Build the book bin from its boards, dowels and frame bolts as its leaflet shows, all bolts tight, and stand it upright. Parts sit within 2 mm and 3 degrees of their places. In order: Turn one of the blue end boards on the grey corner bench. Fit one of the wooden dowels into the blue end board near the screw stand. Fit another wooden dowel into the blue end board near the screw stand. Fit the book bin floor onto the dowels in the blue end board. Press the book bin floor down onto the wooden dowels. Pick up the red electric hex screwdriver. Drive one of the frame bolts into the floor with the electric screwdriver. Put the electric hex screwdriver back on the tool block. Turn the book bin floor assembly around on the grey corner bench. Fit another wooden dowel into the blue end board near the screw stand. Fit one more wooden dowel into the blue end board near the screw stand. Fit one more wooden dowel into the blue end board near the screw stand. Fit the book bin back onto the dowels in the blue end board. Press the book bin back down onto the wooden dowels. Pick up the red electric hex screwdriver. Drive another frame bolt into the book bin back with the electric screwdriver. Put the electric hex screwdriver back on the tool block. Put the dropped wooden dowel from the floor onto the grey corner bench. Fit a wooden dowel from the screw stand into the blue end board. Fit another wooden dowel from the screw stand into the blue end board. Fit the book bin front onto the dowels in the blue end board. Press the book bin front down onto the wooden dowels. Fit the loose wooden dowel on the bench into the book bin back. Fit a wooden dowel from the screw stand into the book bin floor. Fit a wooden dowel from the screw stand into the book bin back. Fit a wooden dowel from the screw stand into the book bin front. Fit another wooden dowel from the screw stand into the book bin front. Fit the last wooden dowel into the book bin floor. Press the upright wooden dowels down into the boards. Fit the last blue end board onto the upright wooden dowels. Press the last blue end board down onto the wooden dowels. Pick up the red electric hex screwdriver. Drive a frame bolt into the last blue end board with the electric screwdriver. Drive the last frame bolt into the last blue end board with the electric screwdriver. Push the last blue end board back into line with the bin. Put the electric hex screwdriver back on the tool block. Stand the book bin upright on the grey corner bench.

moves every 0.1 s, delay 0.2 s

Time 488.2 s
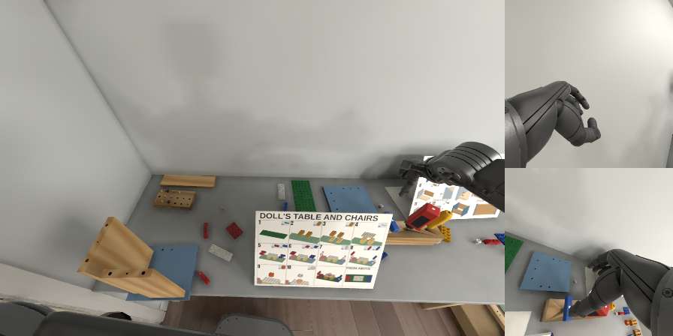C547 R614610337500600500546500589074t513496605i518583606m503583606r489583602l477581589e629562244 L468478338530587540448550430010t514476590i514444592m506464563r492467556l482467550e399505274

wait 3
R500499499
Rt500499500i500501500m500497499
Rt500498500i499502500m500482496r500490500l499500500
Rt500495499i497505499m500466484r501470492l502480503
Rt500494499i496505499m502459465r502453468l505457490
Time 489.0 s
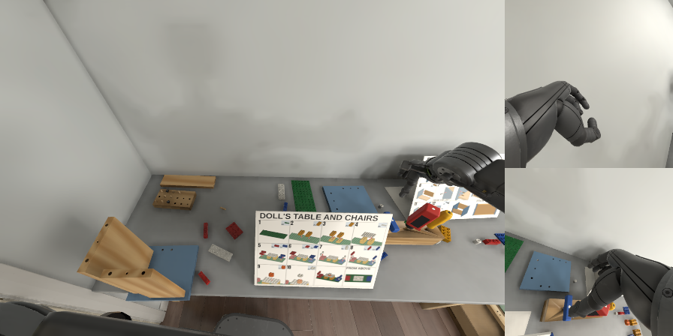C547 R615610337500600500546500589074t513496605i518583606m503583606r489583602l477581589e629562244 L468479337530587540448550430010t514476590i514444592m506464563r492467556l482467550e399505273

Ri496504499m502471463r502463459l505454468
Rm502487473r501482464l503472460
Rr501497481
Rl500501490
Rm500500499r500500497l500500498
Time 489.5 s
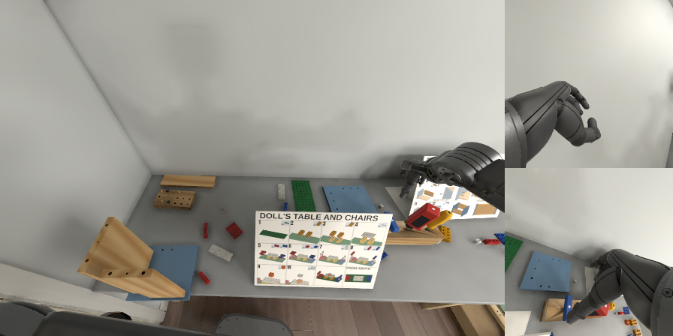C547 R615610337500600500547500589060t513490603i513588604m505537566r491534564l482531563e629562244 L468479337530587540448550430010t514476590i514444592m506464563r492467556l482467550e399505273

Rl501500498 B500500501
Rr500500499 B500500507
B500499515
B500498523
B500498531
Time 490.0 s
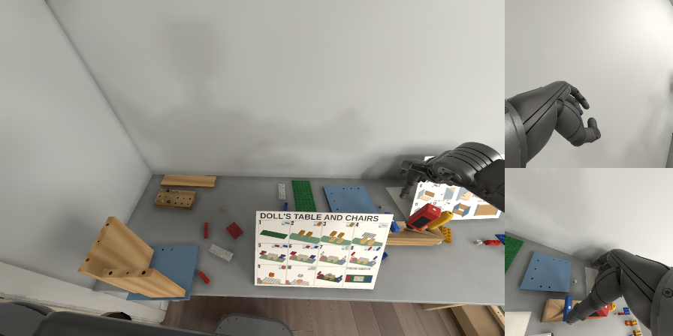C547 R615610337500600500547500589060t513490603i513589604m505536563r491534556l482532552e629562245 L468479337530587540448550430010t514476590i514444592m506464563r492467556l482467550e399505273

B500497538
B501497546
B501496553
B500496559
B500496564
